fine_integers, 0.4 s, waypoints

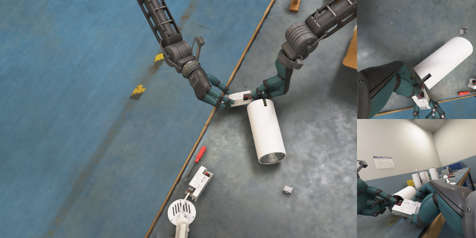R 488 208 37, -5 89 -46, 87 26 41, 34, tips 16 21 124, 24 70 125, 7 70 125, -10 44 56. L 461 285 62, 57 -70 -43, 7 -48 88, 0, tips 15 -42 125, 16 -52 126, 7 -44 68, -10 -41 61. Base. Camera 1242 498 1352, -42 -27 -87, -42 90 -8
48761,20811,3708,-11292,-19863,-11762,3380,1616,2124,12435,2441,7001,12513,651,7007,12516,-990,4351,5564,46051,28547,6208,20146,4493,5918,0,1505,-4213,12461,1648,-5219,12564,658,-4395,6821,-995,-4131,6079,0,0,0

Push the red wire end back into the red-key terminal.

48707,20818,3743,-11346,-19850,-11582,1926,2029,5828,11035,2195,4998,11907,582,5239,11817,-988,4356,5560,46192,28222,6201,20146,4493,5914,0,1492,-4634,12383,1745,-4643,12376,656,-4394,6809,-992,-4061,6122,-1,-8,-3
